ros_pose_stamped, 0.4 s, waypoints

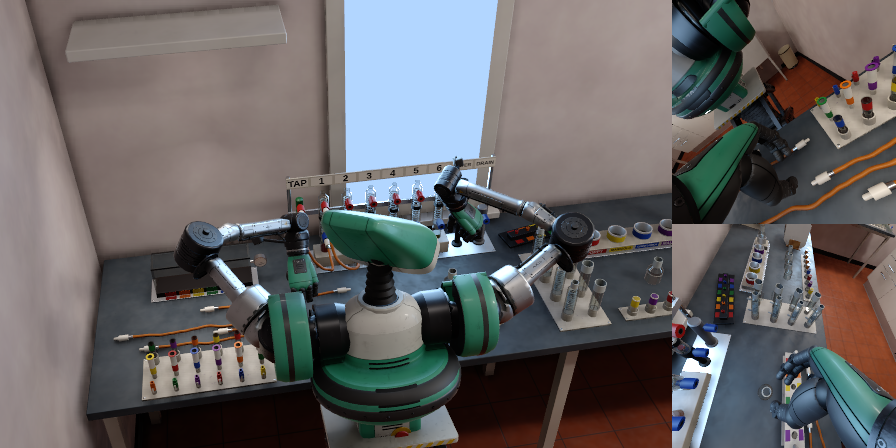R 465 -307 232, 35 19 -92, -35 -88 -32, 30, tips 15 24 124, 24 69 126, 6 69 125, -10 41 66, -22 39 60. L 393 155 112, -2 2 -100, 100 3 -2, 30, tips 15 -24 124, 24 -69 126, 6 -69 125, -10 -40 66, -22 -39 59. Base. Camera -1055 271 1520, 78 -12 -62, -17 -99 -2
right_pose: {position: {x: 0.4649, y: -0.3066, z: 0.2324}, orientation: {x: -0.958, y: 0.202, z: -0.155, w: 0.132}}
right_gripper: {position: 0.0300}
right_thumb: {thumb_x: 0.0146, thumb_y: 0.0242, thumb_z: 0.1245}
right_index: {index_x: 0.0240, index_y: 0.0691, index_z: 0.1257}
right_middle: {middle_x: 0.0060, middle_y: 0.0693, middle_z: 0.1253}
right_ring: {ring_x: -0.0097, ring_y: 0.0406, ring_z: 0.0657}
right_little: {little_x: -0.0216, little_y: 0.0394, little_z: 0.0597}
left_pose: {position: {x: 0.3928, y: 0.1548, z: 0.1116}, orientation: {x: -0.695, y: -0.719, z: 0.000, w: 0.013}}
left_gripper: {position: 0.0300}
left_thumb: {thumb_x: 0.0146, thumb_y: -0.0241, thumb_z: 0.1239}
left_index: {index_x: 0.0236, index_y: -0.0695, index_z: 0.1259}
left_middle: {middle_x: 0.0063, middle_y: -0.0688, middle_z: 0.1251}
left_ring: {ring_x: -0.0097, ring_y: -0.0399, ring_z: 0.0660}
left_little: {little_x: -0.0216, little_y: -0.0390, little_z: 0.0592}
base: {forward: 0.0000, left: 0.0000, turn_left: 0.000}

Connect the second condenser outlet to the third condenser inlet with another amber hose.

right_pose: {position: {x: 0.4586, y: -0.3059, z: 0.2361}, orientation: {x: -0.957, y: 0.202, z: -0.159, w: 0.133}}
right_gripper: {position: 0.0299}
right_thumb: {thumb_x: 0.0148, thumb_y: 0.0248, thumb_z: 0.1244}
right_index: {index_x: 0.0238, index_y: 0.0689, index_z: 0.1249}
right_middle: {middle_x: 0.0060, middle_y: 0.0689, middle_z: 0.1253}
right_ring: {ring_x: -0.0098, ring_y: 0.0406, ring_z: 0.0654}
right_little: {little_x: -0.0214, little_y: 0.0391, little_z: 0.0595}
left_pose: {position: {x: 0.3875, y: 0.1553, z: 0.1141}, orientation: {x: -0.696, y: -0.718, z: -0.002, w: 0.010}}
left_thumb: {thumb_x: 0.0146, thumb_y: -0.0234, thumb_z: 0.1241}
left_index: {index_x: 0.0237, index_y: -0.0702, index_z: 0.1256}
left_middle: {middle_x: 0.0063, middle_y: -0.0686, middle_z: 0.1251}
left_ring: {ring_x: -0.0098, ring_y: -0.0398, ring_z: 0.0660}
left_little: {little_x: -0.0214, little_y: -0.0390, little_z: 0.0592}
base: {forward: -0.0681, left: 0.0045, turn_left: -0.001}
